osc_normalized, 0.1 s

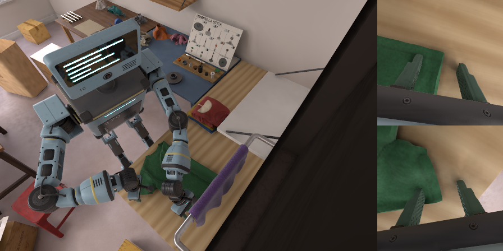R 452 -157 795, 1 -1 -100, 76 -65 1, 53. L 702 -17 798, 49 10 -86, 21 -98 1, 56. Base. Camera 895 -152 1854, -46 35 -81, 65 76 -4

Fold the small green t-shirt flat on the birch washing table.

[-0.007, 0.006, 0.005, 0.000, 0.000, 0.000, 0.13, -0.001, 0.006, -0.006, 0.000, 0.000, 0.000, 0.09, 0.000, 0.000, 0.000]
